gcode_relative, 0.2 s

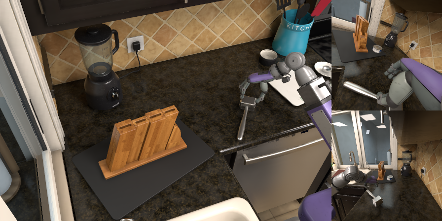R 523 262 131, -16 26 -95, 64 76 10, 50, tips 15 15 122, 21 80 123, 4 80 123, -13 81 120, -27 80 106. Camera -325 940 1116, 66 -23 -72, -34 -94 0

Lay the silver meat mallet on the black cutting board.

G91 G1 X0.0 Y-0.5 Z-20.4 A0.0 B0.0 C0.0 S50.0
